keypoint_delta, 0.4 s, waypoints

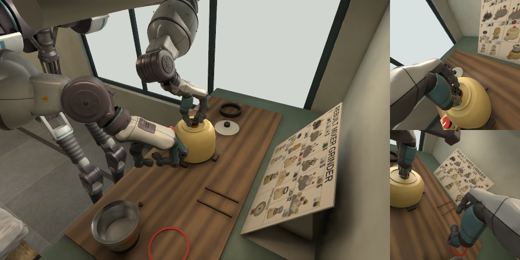R -97 432 394, 0 100 0, 100 0 1, 22, tips 24 29 133, 25 88 135, 9 54 93. L -9 457 644, 0 100 0, -77 1 -63, 23, tips 22 -33 153, 34 -77 155, 9 -77 155. Base. Camera 629, -1 62 78, 100 2 0

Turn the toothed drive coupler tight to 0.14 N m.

R500500501504499499495499499t500500500i500500500m500500500 L500502499507500537494501467t500490498i499504499m499506498 B500500500
